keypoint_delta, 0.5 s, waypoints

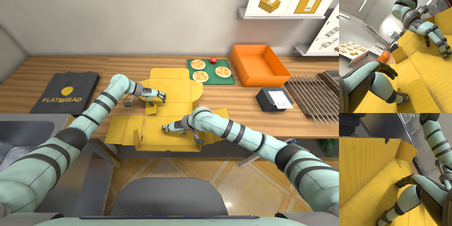R 22 594 298, -2 98 21, -100 -4 7, 81, tips 13 -12 103, 18 86 105, 4 90 105. L -60 546 439, 30 95 5, -94 30 -15, 49, tips 14 -9 105, 17 -71 105, 4 -71 105. Base. Head 0 52. Camera 1426, 0 82 57, 100 0 0

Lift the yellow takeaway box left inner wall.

R502513500491500500507500499t506515504i502488503m500500501 L466485496523499502526481503t499501500m500500500 B500500500
